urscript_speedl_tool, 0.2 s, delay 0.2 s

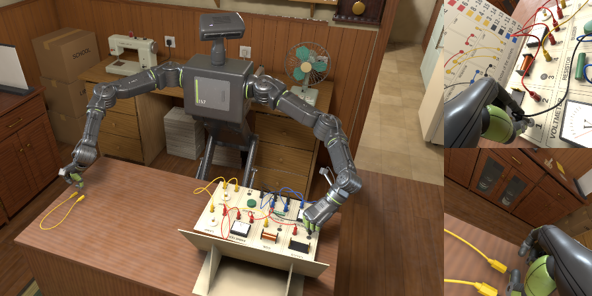R -601 1009 1135, 0 100 0, -86 0 51, 13, tips 18 27 107, 18 66 108, 7 43 74, -10 40 66, -21 39 59. L 326 967 877, 0 100 3, 91 -1 42, 1, tips 13 -35 124, 16 -55 126, 6 -45 62, -10 -43 56, -22 -42 51. Base. Camera 1827, 1 58 82, 100 -1 0

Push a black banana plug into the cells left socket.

speedl(in_tool([0.000, 0.000, 0.000, 0.00, 0.00, 0.00]), a=5) # right
rq_move(221) # right
set_thumb([0.000, 0.000, 0.000]) # right
set_index([0.000, 0.000, 0.000]) # right
set_middle([0.000, 0.000, 0.000]) # right
set_ring([0.000, 0.000, 0.000]) # right
set_little([0.000, 0.000, 0.000]) # right
speedl(in_tool([0.002, -0.001, 0.020, 0.00, 0.00, 0.00]), a=5) # left
rq_move(254) # left
set_thumb([0.000, 0.000, 0.000]) # left
set_index([0.000, 0.000, 0.000]) # left
set_middle([0.000, 0.000, 0.000]) # left
set_ring([0.000, 0.000, 0.000]) # left
set_little([0.000, 0.000, 0.000]) # left
set_base([0.000, 0.000, 0.00])
